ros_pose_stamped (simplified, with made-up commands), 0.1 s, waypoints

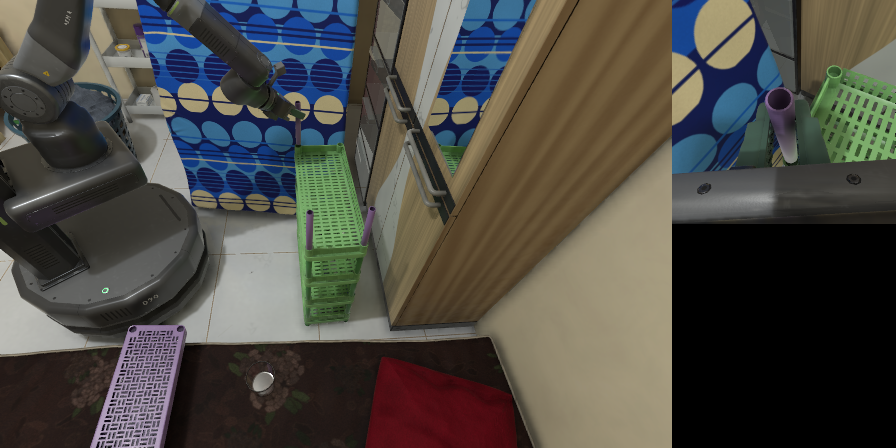R 620 -250 497, 79 -6 -61, -8 -100 0, 15. Camera 69 -959 1055, 47 43 -77, 73 -67 8
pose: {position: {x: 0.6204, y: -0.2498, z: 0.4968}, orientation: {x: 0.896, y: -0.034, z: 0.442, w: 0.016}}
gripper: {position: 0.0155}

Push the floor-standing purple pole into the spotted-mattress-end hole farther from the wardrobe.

pose: {position: {x: 0.6200, y: -0.2500, z: 0.4968}, orientation: {x: 0.896, y: -0.034, z: 0.442, w: 0.016}}
gripper: {position: 0.0005}
